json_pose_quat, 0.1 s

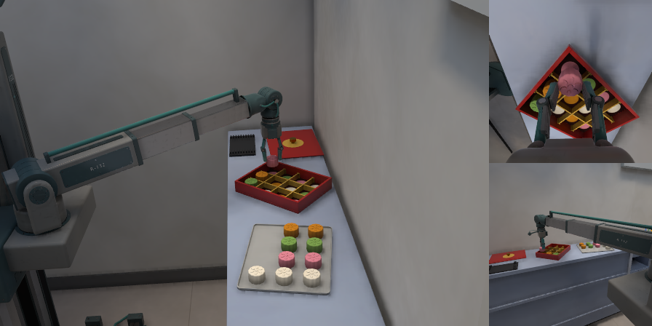R 774 392 87, 0 0 -100, 100 7 0, 42. Base. Camera 671 -1398 938, 0 90 -44, 100 -3 -6
{"arm": {"position": [0.774, 0.392, 0.087], "rotation": [0.002, 0.683, 0.730, 0.000], "gripper": 0.042}, "base": [0.000, 0.000, 0.000]}

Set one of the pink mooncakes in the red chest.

{"arm": {"position": [0.774, 0.392, 0.083], "rotation": [0.002, 0.683, 0.730, 0.001], "gripper": 0.040}}
